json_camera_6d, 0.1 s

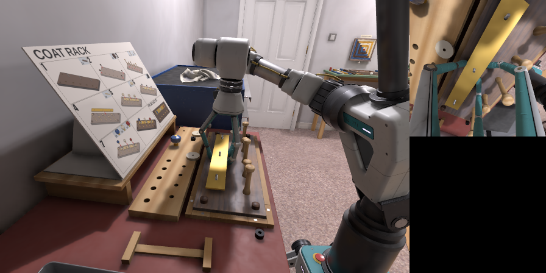R 55 62 653, -6 90 42, 99 11 -10, 50, tips 0 -35 199, 23 17 198, -24 17 198. Base. Camera 362, 3 -91 -42
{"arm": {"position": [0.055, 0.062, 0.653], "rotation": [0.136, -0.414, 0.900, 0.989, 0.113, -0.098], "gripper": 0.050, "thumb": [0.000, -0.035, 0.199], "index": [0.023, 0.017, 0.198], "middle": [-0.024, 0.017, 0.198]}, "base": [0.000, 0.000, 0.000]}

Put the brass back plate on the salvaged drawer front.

{"arm": {"position": [0.055, 0.062, 0.652], "rotation": [0.137, -0.414, 0.900, 0.989, 0.115, -0.097], "gripper": 0.063, "thumb": [0.000, -0.039, 0.199], "index": [0.034, 0.020, 0.199], "middle": [-0.035, 0.020, 0.199]}, "base": [0.000, 0.000, 0.000]}
